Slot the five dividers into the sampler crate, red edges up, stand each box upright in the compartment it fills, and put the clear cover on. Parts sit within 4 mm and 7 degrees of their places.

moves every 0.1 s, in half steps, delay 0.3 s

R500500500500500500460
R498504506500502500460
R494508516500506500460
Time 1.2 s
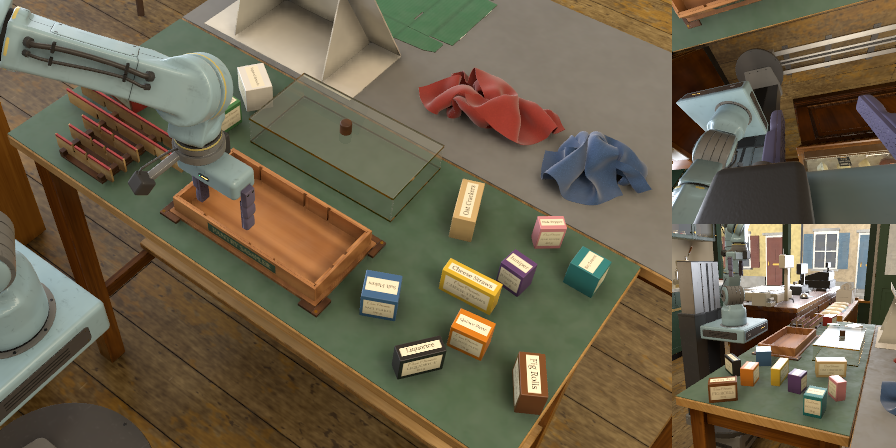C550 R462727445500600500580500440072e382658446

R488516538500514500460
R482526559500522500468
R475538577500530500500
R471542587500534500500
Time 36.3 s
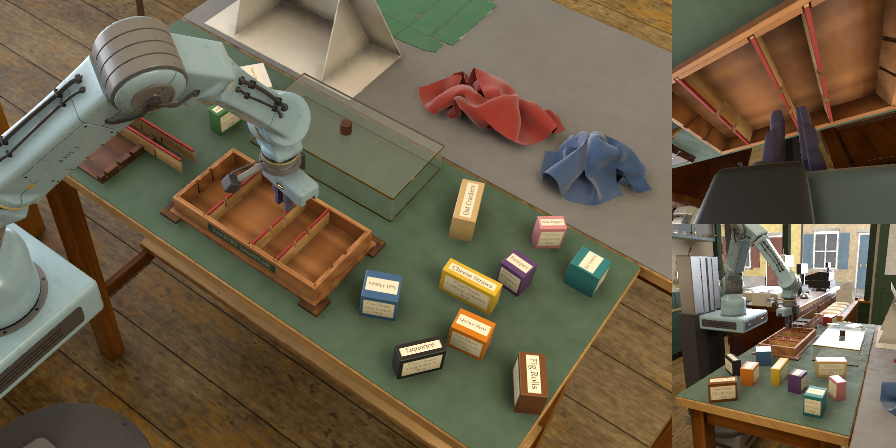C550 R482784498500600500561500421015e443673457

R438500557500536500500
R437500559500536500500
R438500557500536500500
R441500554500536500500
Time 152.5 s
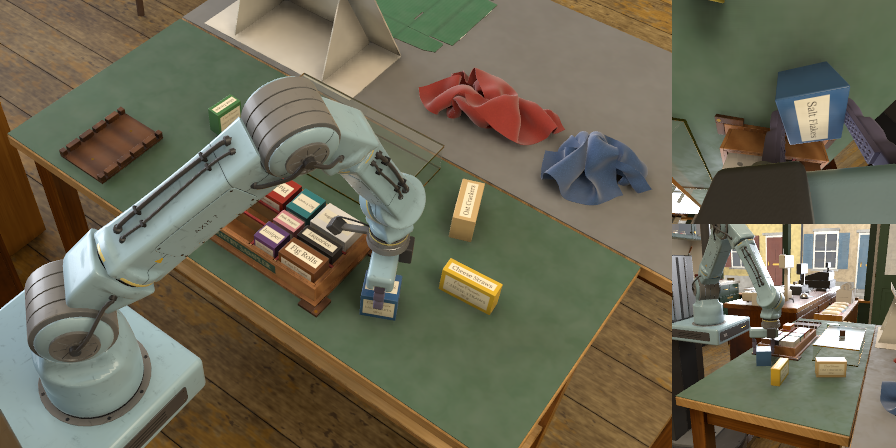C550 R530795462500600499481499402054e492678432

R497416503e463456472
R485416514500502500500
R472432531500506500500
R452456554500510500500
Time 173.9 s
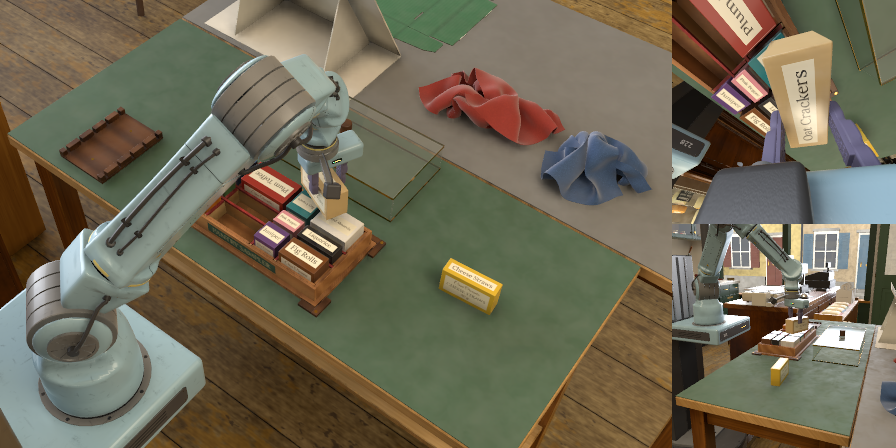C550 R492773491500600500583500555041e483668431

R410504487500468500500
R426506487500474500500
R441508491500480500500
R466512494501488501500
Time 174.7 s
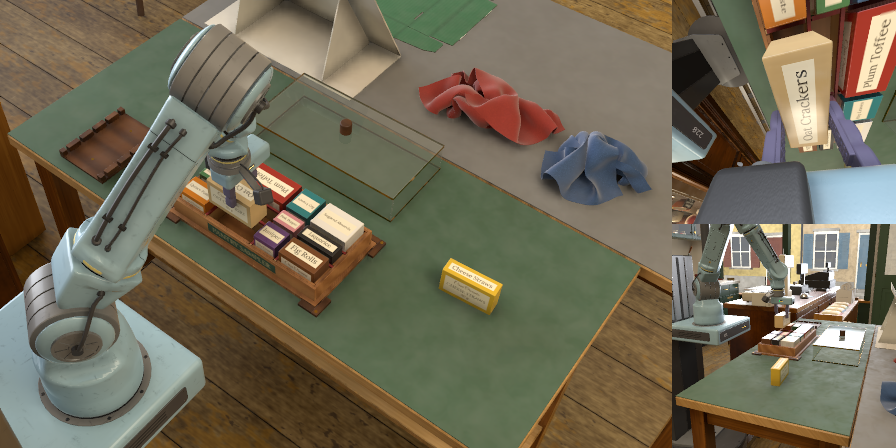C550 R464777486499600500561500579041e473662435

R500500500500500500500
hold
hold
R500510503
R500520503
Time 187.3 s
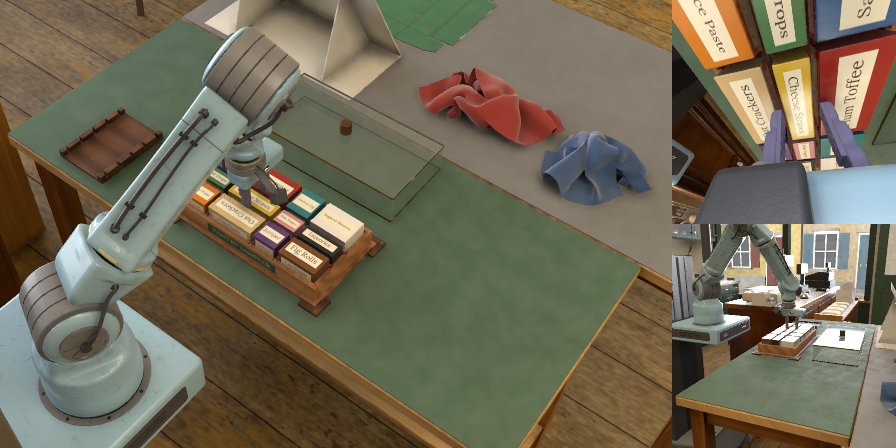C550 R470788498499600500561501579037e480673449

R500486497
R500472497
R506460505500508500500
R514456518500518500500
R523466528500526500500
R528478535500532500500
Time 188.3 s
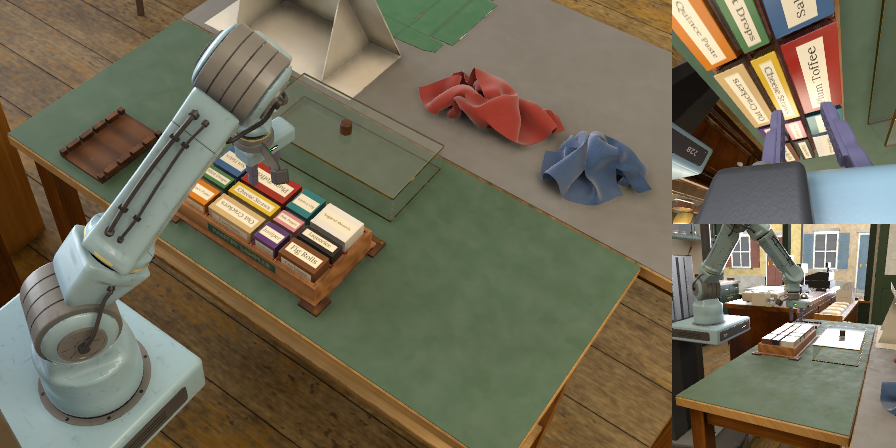C550 R476778506500600500579500561037e478670446

R529500537501536499500
R531500538500536500500
R528500538500536500500
R529500537500536500500
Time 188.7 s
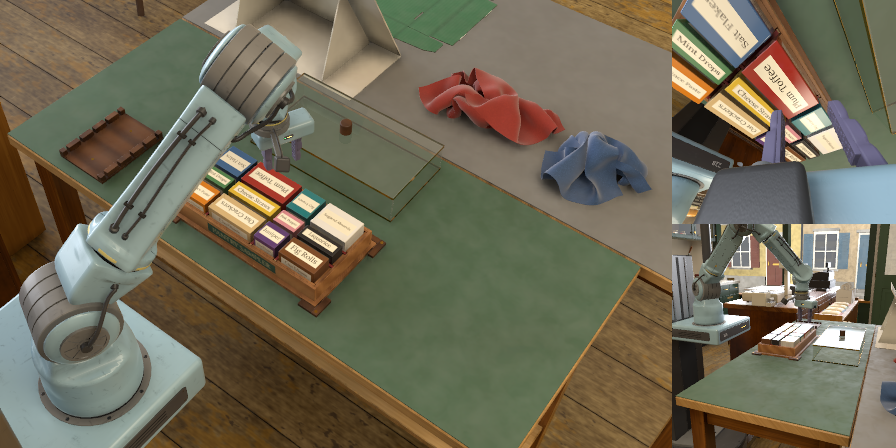C550 R482777513500600500591500541044e479674451

R529500537500536500500
R531500538500536500500
R529500539501536499500
R529500537501536499500
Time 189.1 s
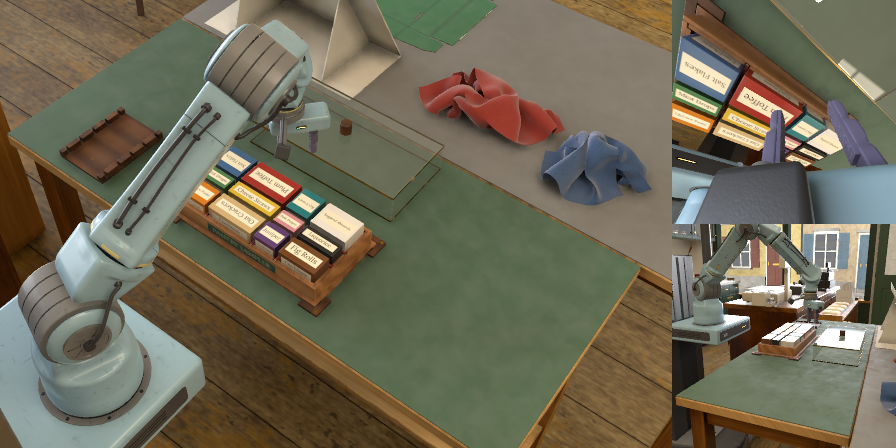C550 R489778522500600500599500511044e480678456

R529500537500536500500
R528500538500536500500
R528500538500536500500
R529500537500536500500
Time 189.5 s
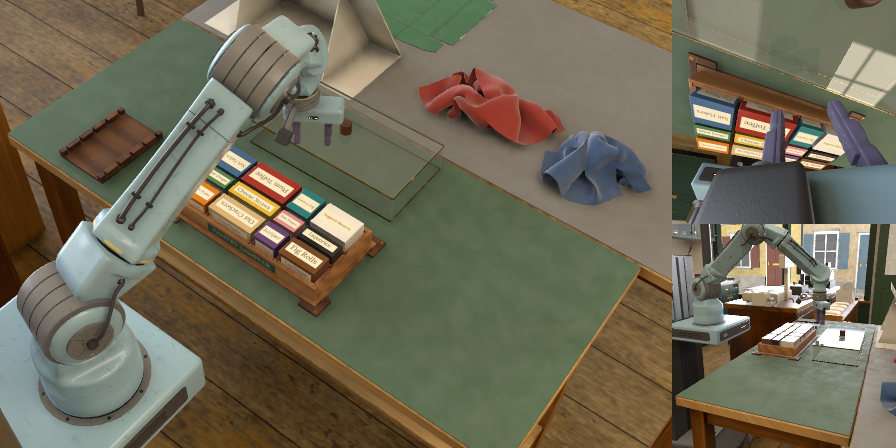C550 R495777530500600500599500484044e480682462

R531500538500536500500
R528500535500534500500
R524500530500530500500
R518502524500524500500
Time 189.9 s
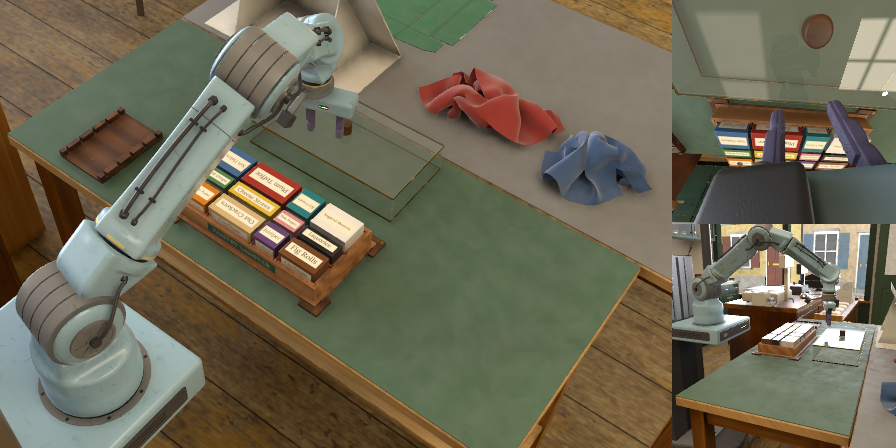C550 R502778538500600500590500457044e479689469

R512500516501516499500
R508500509501508499500
R504498504500504500500
hold
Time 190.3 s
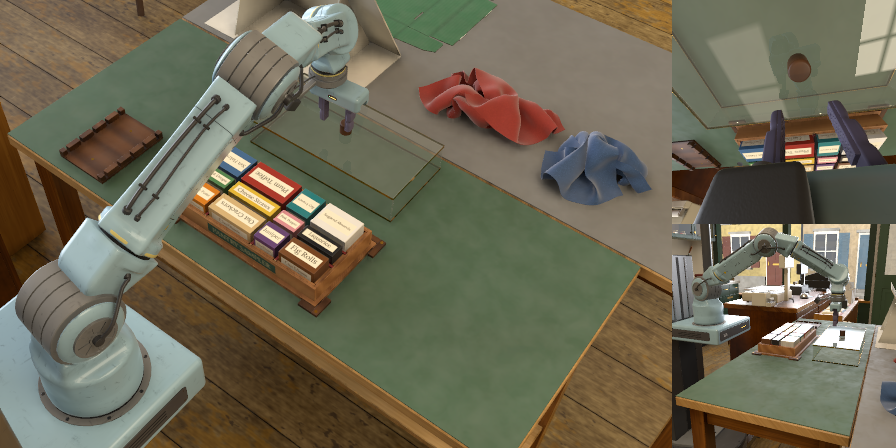C550 R506778544500600500581500441044e479693474

R500500500
hold
hold
R506506505
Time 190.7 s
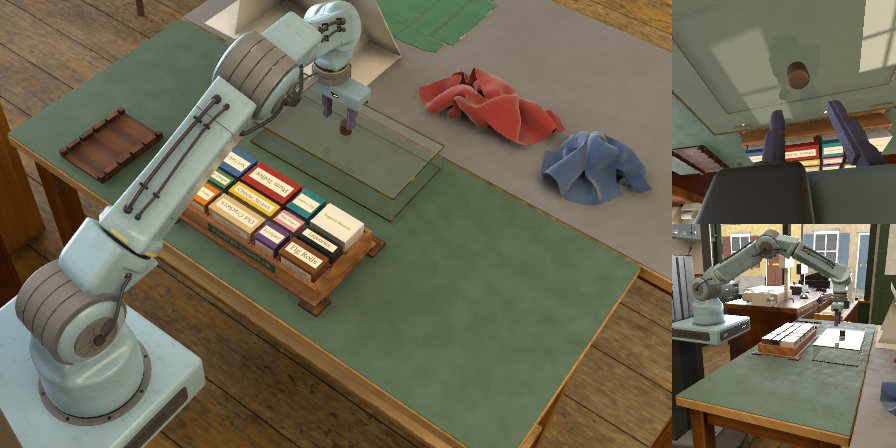C550 R506778544500600500580500440044e479694474

R513512512
R521522519
R522528520
R516532512
R507532504e513526503
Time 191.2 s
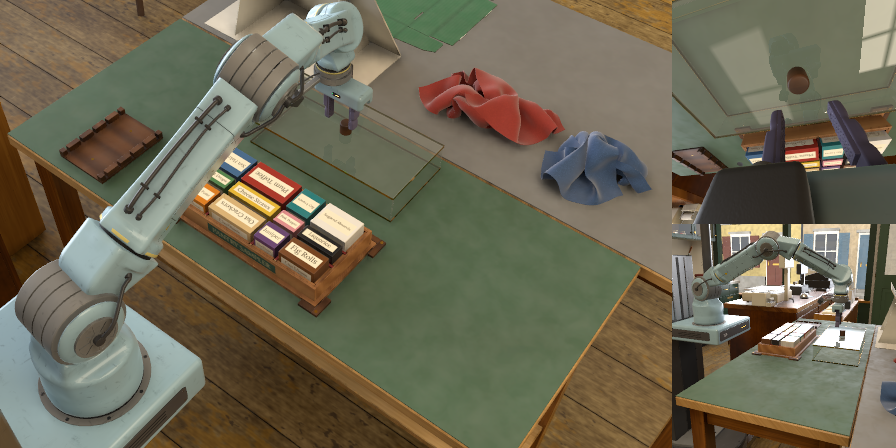C550 R508779546500600500580500440044e480698476

R504524498
R505518497
R504510498
hold
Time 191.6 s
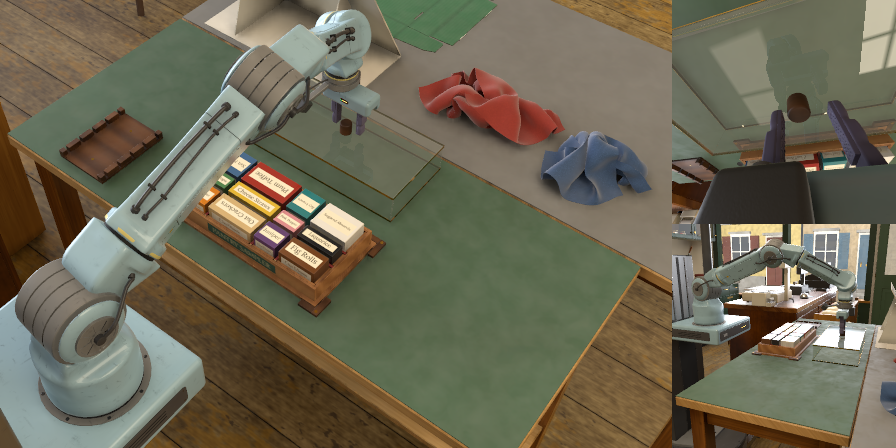C550 R511786548500600500580500440044e482705478

hold
R500498500500500500460
R500500500500500500460
R500500500500500500460
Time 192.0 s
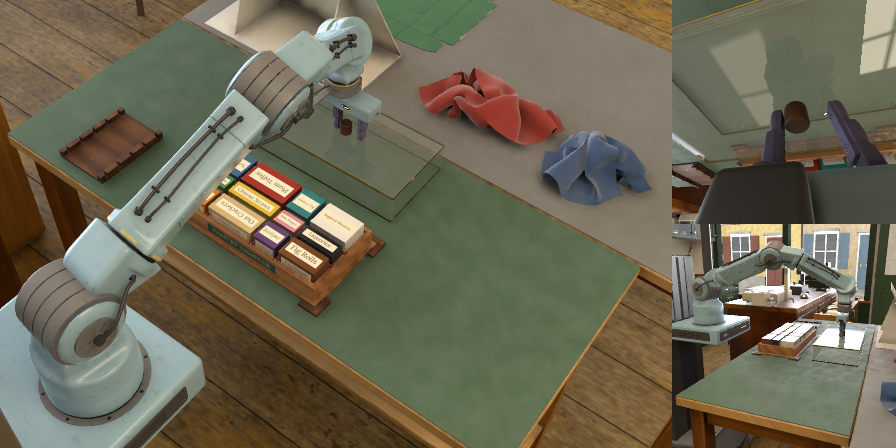C550 R512788548500600500580500440044e482705478

R500500500500500500467
hold
hold
hold
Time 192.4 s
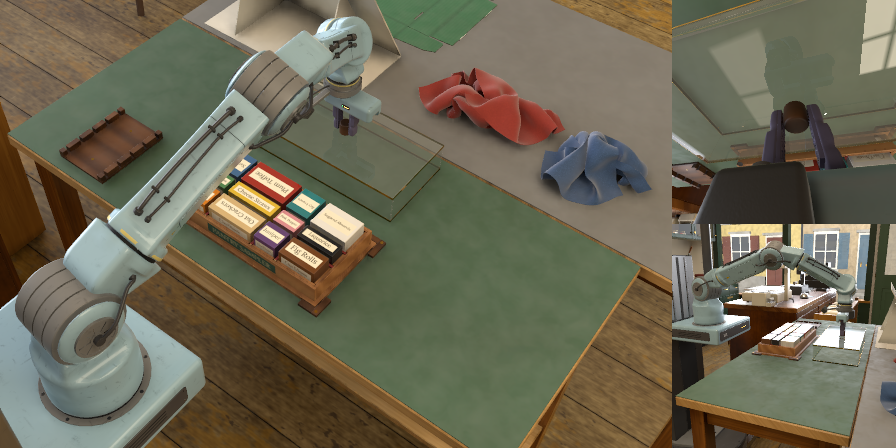C550 R512788548500600500580500440023e482705478

hold
R500484500
R500464500
R500438500
R499422499
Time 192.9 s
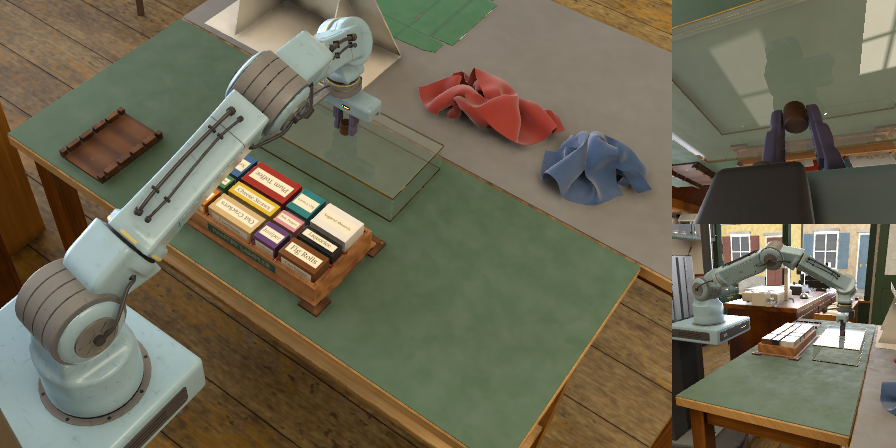C550 R512788548500600500580500440023e482705478

R497420497
R494430489
R477450466
R460474443
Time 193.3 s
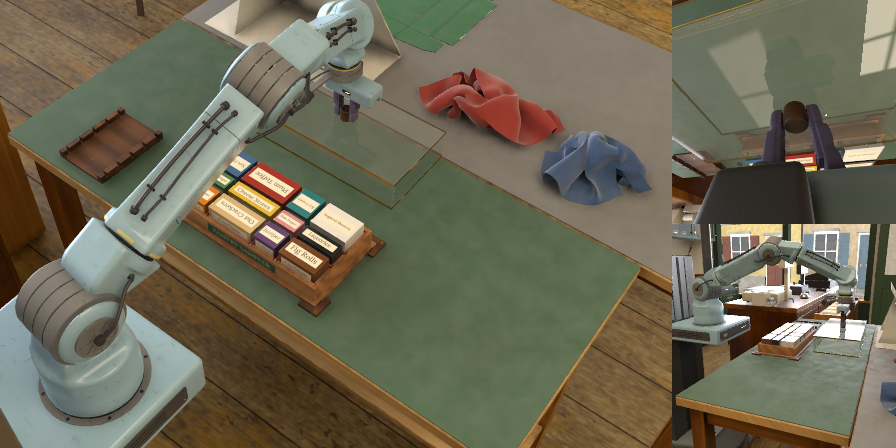C550 R512774548500600500580500440023e479698476

R451488429
R448494427e487432443
R449496428e486440447
R450496426e480446450
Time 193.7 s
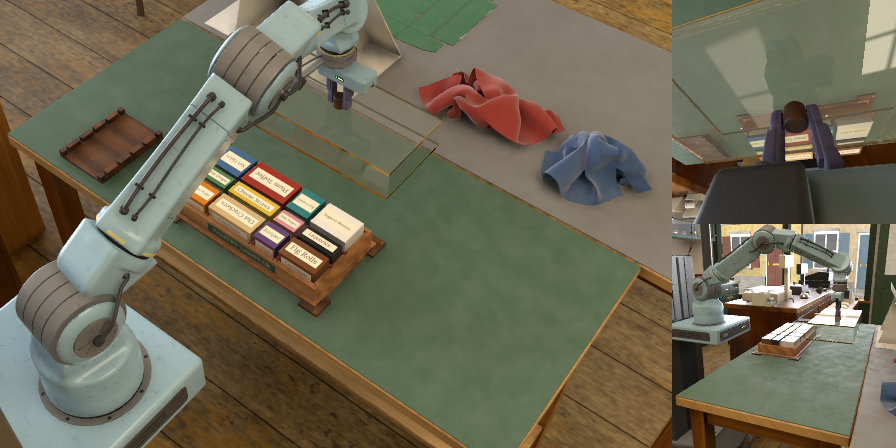C550 R504766537500600500580500440023e477683466

R450498426e476448452
R449498425499502499500e472450453
R448496427
R448498427
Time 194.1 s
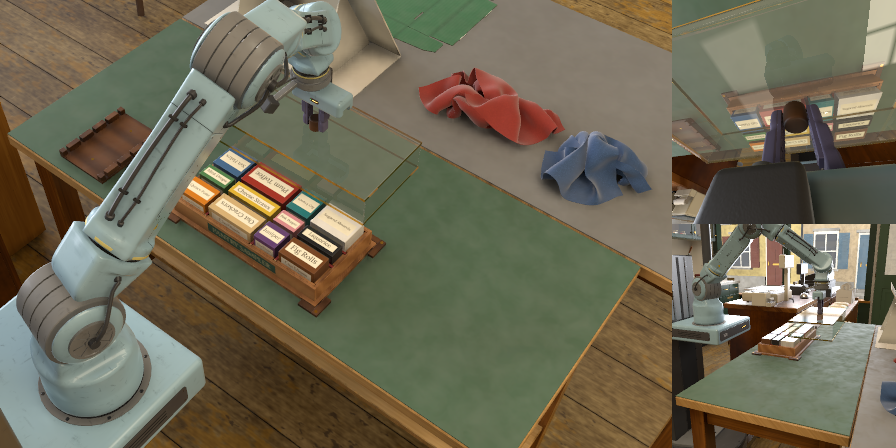C550 R493766521500600500580500440023e473671455

R452502431499500501500
R458506439
R472510459
R486512480
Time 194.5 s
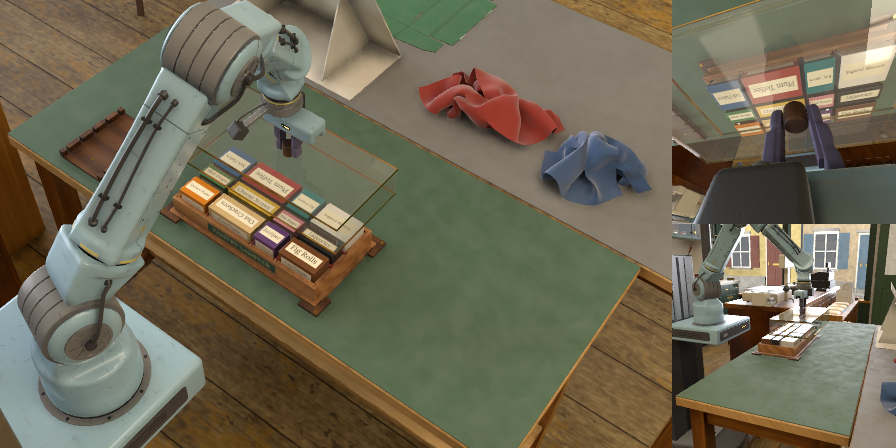C550 R483766507501600500579500439023e466661445

R495510493
hold
hold
hold
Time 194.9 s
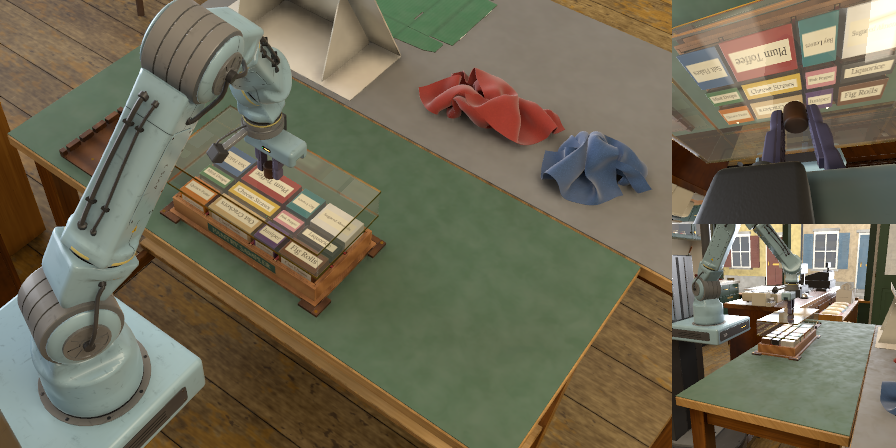C550 R478769499500600500579500439023e464659444

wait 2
R501504499
R501512499501502499500
R500520500
R499522499
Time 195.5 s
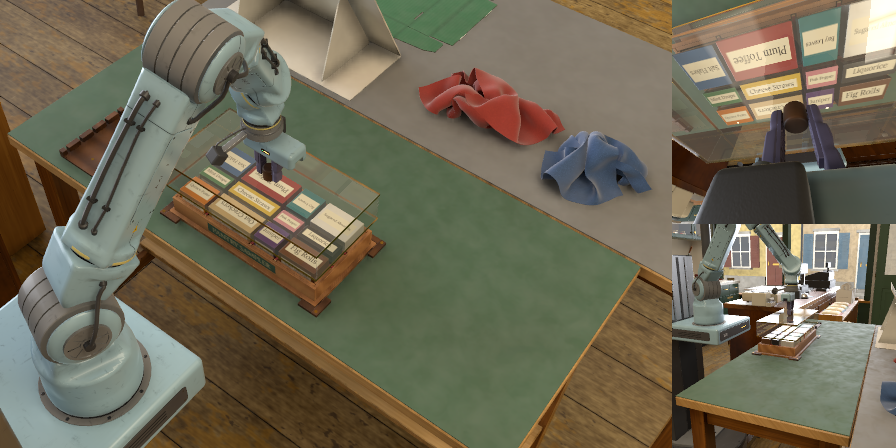C550 R478769499500600500579500439023e464660444

R499524499
R500524500
R500526500
R500526500
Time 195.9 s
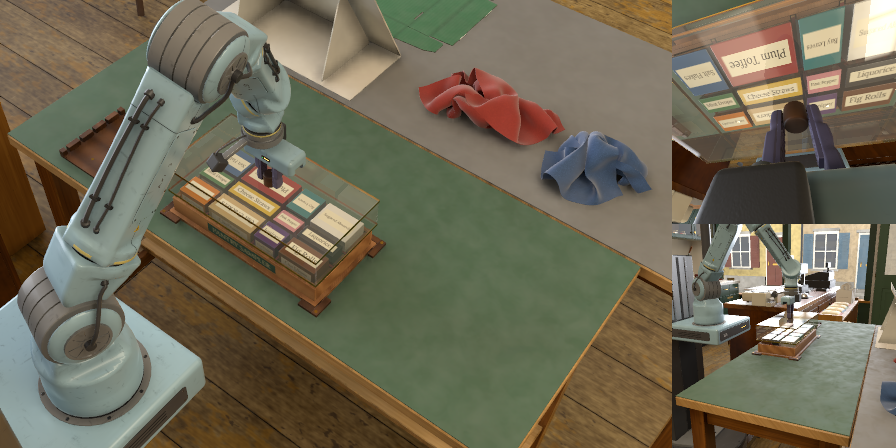C550 R478774499500600501579500438023e466662447

R500526500
R500528500
R500522500
R500516500
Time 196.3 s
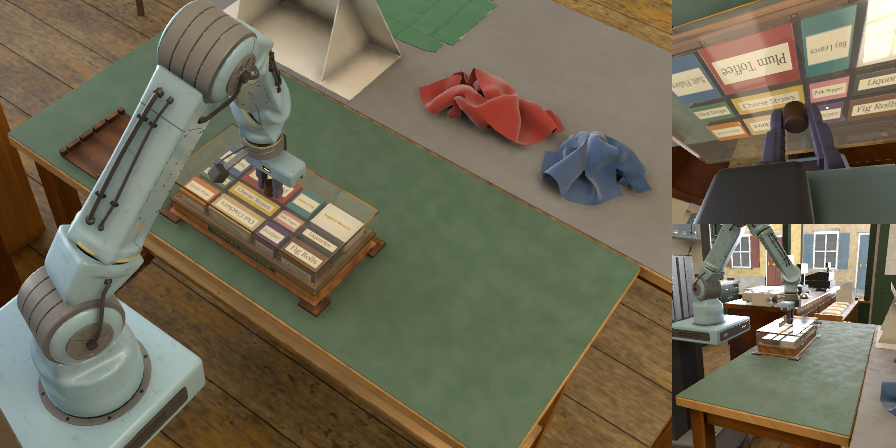C550 R478781499500600500579500438023e468665450

R500508500
hold
hold
hold
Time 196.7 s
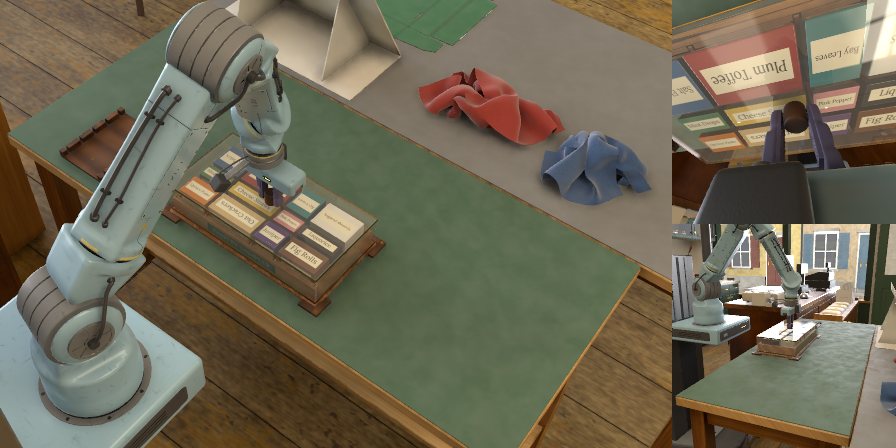C550 R478786499501600500579500438023e469667453

hold
R500500500500500500517
hold
hold
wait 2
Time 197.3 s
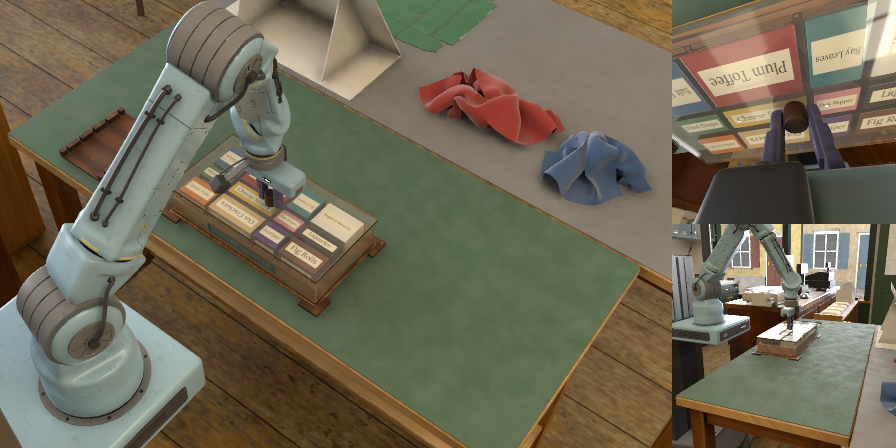C550 R478785499501600500579500438037e469667453

hold
R499488501
R497470503
R497442500
R494420495e473460449
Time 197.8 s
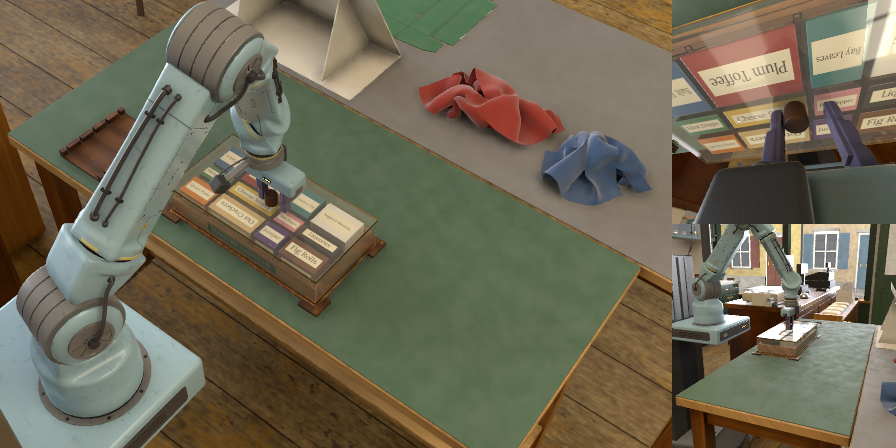C550 R478785499501600500579500438040e469667453

R483412480e461452439
R473416468500500500532e450450436
R471428463
R474446466
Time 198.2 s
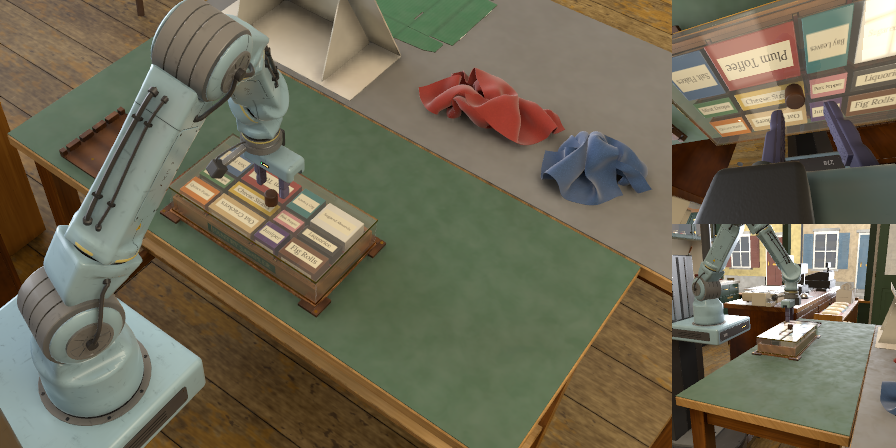C550 R477772498501600501579500438040e463658443

R482466476
R486478485
R495490493
hold
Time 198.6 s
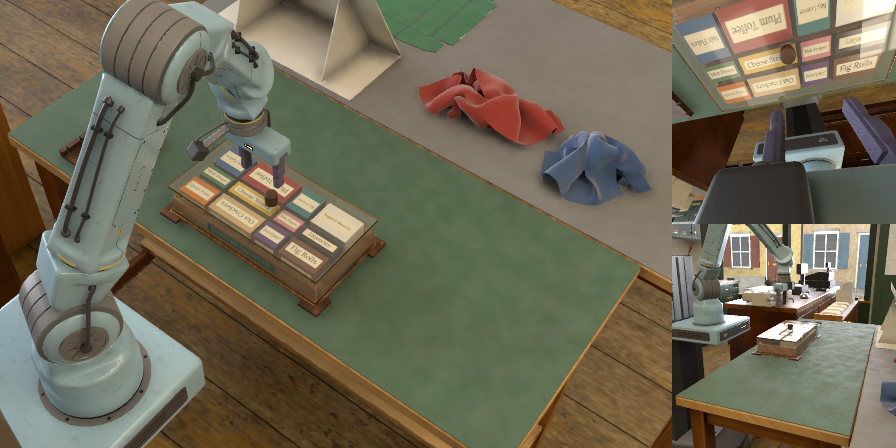C550 R471757491501600501579500438072e452650432

hold
hold
hold
hold
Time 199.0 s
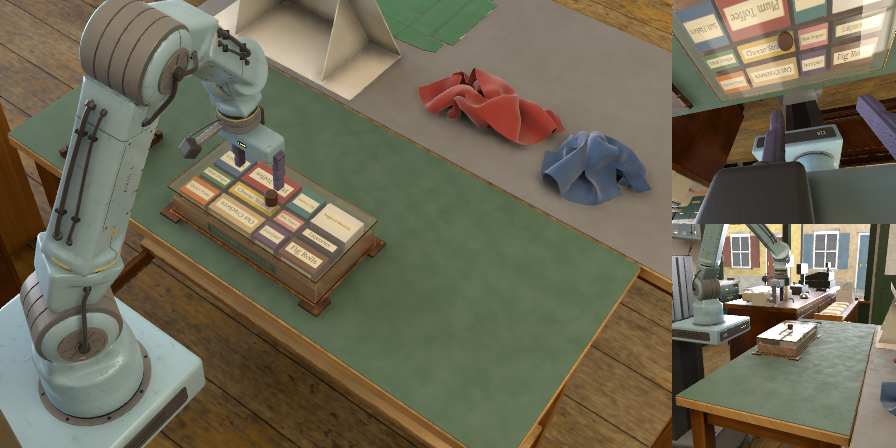C550 R470755490501600501579500438072e451650431

hold
hold
hold
hold
